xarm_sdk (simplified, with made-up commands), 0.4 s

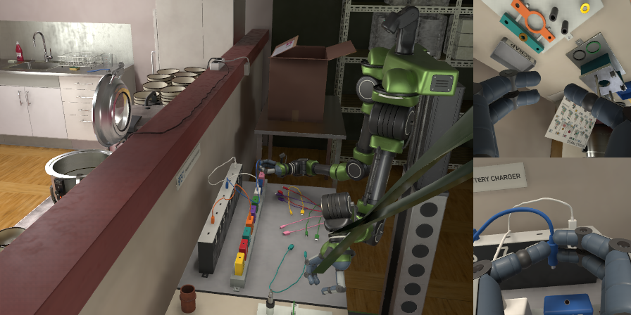R 579 -370 192, 100 -2 6, -2 -100 0, 3, tips 0 -10 127, 12 9 130, -12 11 131. L 293 656 293, 36 20 -91, -65 75 -9, 25, tips 0 22 129, 12 -20 131, -12 -20 131. Base. Camera 360 1651 1097, 15 -91 -39, -99 -17 1
right.set_servo_cartesian([579.0, -370.3, 192.3, 1.3, -86.5, 177.7])
right.set_gripper_position(21)
right.move_thumb(0.0, -10.1, 126.6)
right.move_index(11.5, 9.4, 130.4)
right.move_middle(-11.5, 10.9, 130.8)
left.set_servo_cartesian([292.8, 656.3, 293.1, -174.2, 24.0, -136.8])
left.set_gripper_position(169)
left.move_thumb(0.0, 21.7, 129.5)
left.move_index(11.5, -20.4, 131.1)
left.move_middle(-11.5, -20.5, 130.8)
base.move(0.0, 0.0, 0.0)

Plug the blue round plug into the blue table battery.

right.set_servo_cartesian([574.9, -383.6, 146.5, 24.3, -82.4, 155.5])
right.set_gripper_position(0)
right.move_thumb(0.0, 0.7, 120.5)
right.move_index(11.5, -0.4, 124.8)
right.move_middle(-11.5, 0.3, 124.8)
left.set_servo_cartesian([293.2, 655.9, 293.2, -174.3, 24.0, -136.8])
left.set_gripper_position(166)
left.move_thumb(0.0, 21.5, 130.2)
left.move_index(11.5, -20.5, 131.0)
left.move_middle(-11.5, -20.6, 130.8)
